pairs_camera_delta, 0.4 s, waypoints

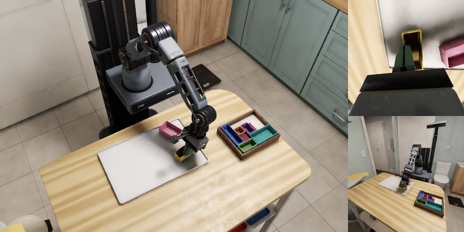R 57 142 1210, -28 74 61, -63 -62 47, 2. Base. Camera 1930, 0 -64 -77

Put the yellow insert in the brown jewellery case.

position x=+16 y=-46 z=-36 rotation rx=+2.5 ry=-4.0 rz=-4.9 grip=-2 | base forward=+0 left=+0 turn_left=+0.0
